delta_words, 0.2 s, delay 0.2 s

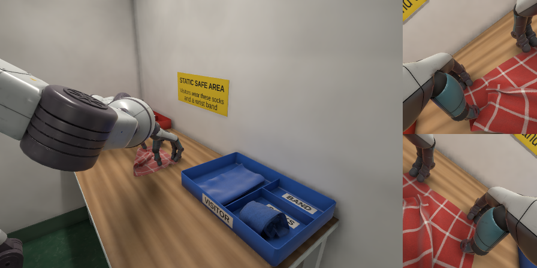R -149 456 867, 0 100 0, 76 0 65, 52, tips 21 21 153, 30 95 155, 6 94 154. L -251 456 1028, 0 100 0, -85 0 -53, 51, tips 21 -22 154, 30 -93 155, 5 -93 155. Base. Camera 477, 0 36 93, 100 -1 0

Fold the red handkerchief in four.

R left 4 down 2 near 4 tipaway 0 close 14t501507500i500492500m500492500 L left 5 down 2 near 3 tipaway 0 close 15t500492500i500507500m500508500 B500500500
